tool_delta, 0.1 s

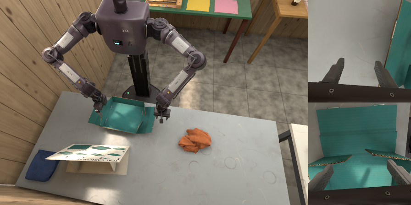R -410 1128 568, 0 100 1, 18 -1 98, 110. L 25 1149 489, -1 100 0, -99 0 17, 62. Base. Camera 1231, -2 88 47, 100 3 0

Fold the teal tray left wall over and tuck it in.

R505500507500500503500 L507505506500500502500 B500500500
